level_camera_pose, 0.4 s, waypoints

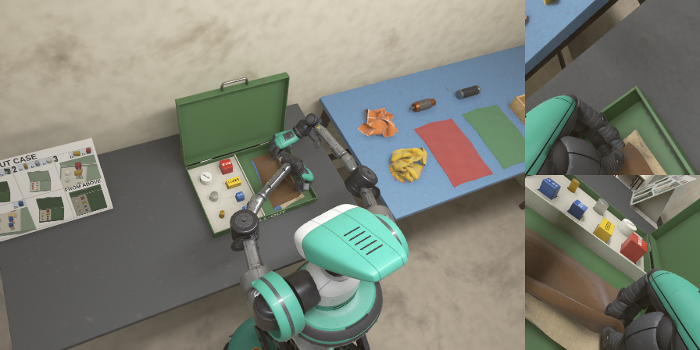R 250 1600 1136, -19 98 -9, -91 -21 -36, 0, tips 15 44 122, 21 55 125, 4 55 124, -13 52 122, -27 54 110. L 334 1597 977, -18 98 -8, -89 -20 -42, 0, tips 16 -45 122, 21 -57 126, 4 -55 124, -12 -52 122, -28 -53 109. Base. Camera 1637, 10 83 54, 99 -12 0
R563900534481598491409479464000t500500500i500500500m500500500r500500500l500500500 L584899494482598492411480458000t500500500i500500500m500500500r500500500l500500500 B500500500

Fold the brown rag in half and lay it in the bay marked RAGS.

R564900534484598492408482464000t500496501i499500500m500503501r500506500l500505500 L584899494485599492411483458000t500504501i499503499m500498501r500495500l500495500
